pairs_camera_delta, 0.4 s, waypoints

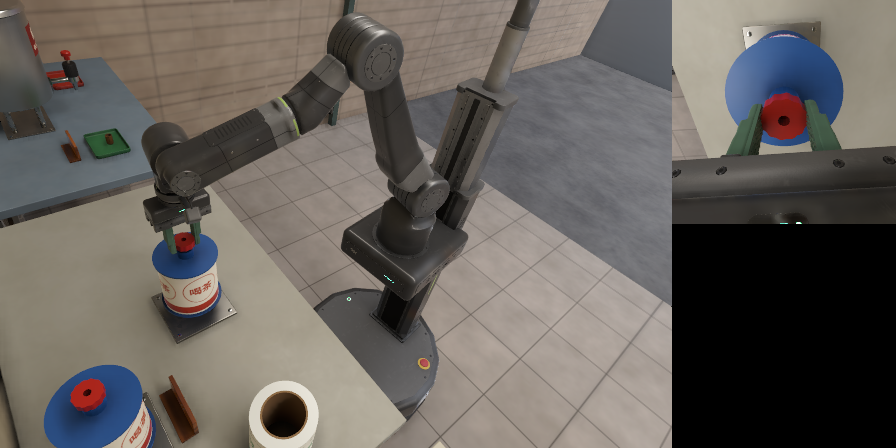R -314 37 836, -14 73 67, -76 36 -55, 40. Base. Camera 855, 14 -73 -67

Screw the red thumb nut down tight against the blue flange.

position x=+1 y=+0 z=+0 rotation rx=-7.0 ry=+37.2 rz=+34.3 grip=-12
